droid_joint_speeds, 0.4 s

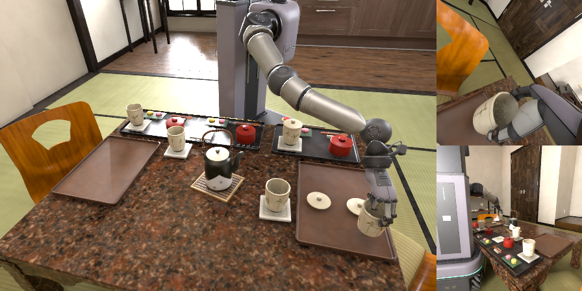R joints 66 36 116 40 38 59 -124, 664 -384 443, 0 -1 -100, 71 -70 1, 63, tips 13 1 105, 20 77 105, 5 77 105, -9 36 47. Torso joints 380. Base. Camera 721 -991 996, -58 56 -58, 71 71 -3

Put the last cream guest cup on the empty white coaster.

[0.02, 0.02, -0.02, 0.03, 0.02, 0.02, 0.00, 0.40, 0.000, 0.000, 0.000, 0.000, 0.000, 0.000, 0.000, 0.000, 0.000, 0.000, 0.000, 0.000, 0.086, 0.000, 0.000, 0.000]
